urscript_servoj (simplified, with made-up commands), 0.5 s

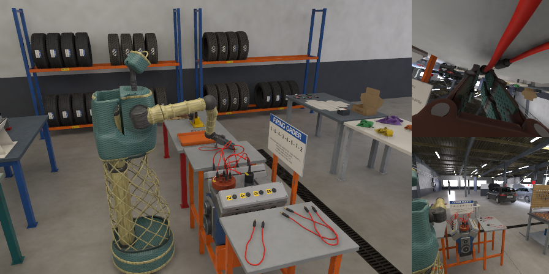R joints 100 -4 38 89 -135 -76 -38, 860 55 55, 81 -35 -47, 40 92 1, 15. Torso joints 827. Base. Camera -30 -2282 1128, 25 90 -37, 96 -27 -1
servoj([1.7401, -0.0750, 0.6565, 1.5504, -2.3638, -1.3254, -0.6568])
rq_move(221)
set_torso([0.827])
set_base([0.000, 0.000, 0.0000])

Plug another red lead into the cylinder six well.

servoj([1.8958, 0.0511, 0.8037, 1.7363, -2.2894, -1.3424, -0.5505])
rq_move(253)
set_base([0.000, 0.000, 0.0001])
